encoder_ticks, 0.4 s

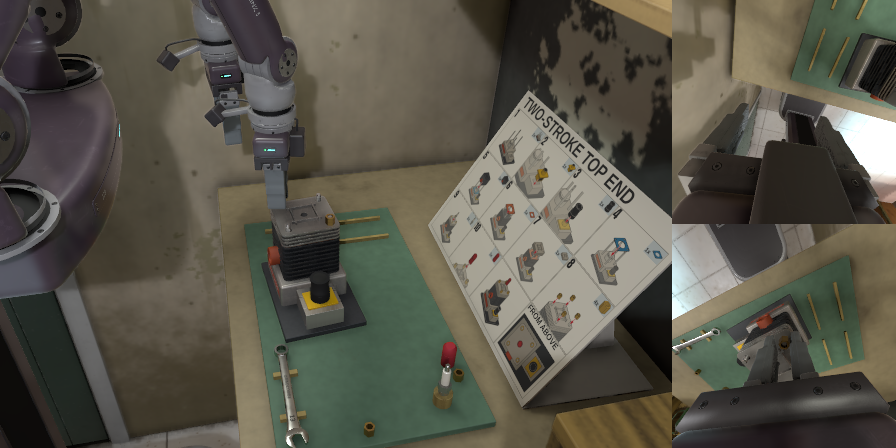R joints -42 34 34 84 -1 28 56, 363 84 176, 0 -1 -100, 23 97 -1, 21. L joints 18 10 37 122 0 11 -12, 301 267 220, 0 0 -100, 9 -100 0, 94. Torso joints 860. Base. Camera 291 -697 677, 17 80 -58, 98 -21 0
1568,2436,2430,3007,2041,2368,2685,21,2251,2159,2468,3441,2044,2170,1910,94,860,0,0,2048

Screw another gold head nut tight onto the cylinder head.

1568,2435,2429,3011,2039,2364,2083,21,2251,2160,2468,3441,2044,2170,1910,94,860,0,0,2048
